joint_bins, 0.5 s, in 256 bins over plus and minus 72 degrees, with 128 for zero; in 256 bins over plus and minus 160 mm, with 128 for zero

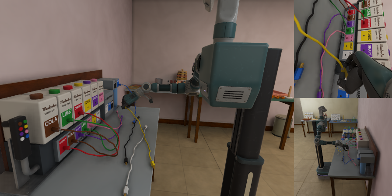R joints -4 60 2 94 80 -39 -79, 542 -433 938, 56 -33 -76, 52 86 2, 3, tips 19 34 106, 18 58 108, 6 45 62, -10 43 55, -22 42 50. Torso joints 781. Base. Camera 261 660 1290, 10 -97 -23, -99 -11 3

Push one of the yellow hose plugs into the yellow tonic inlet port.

164 111 104 109 143 104 91 0 127 127 130 128 129 129 128 128 128 128 128 128 128 128 128 128 128 128 128
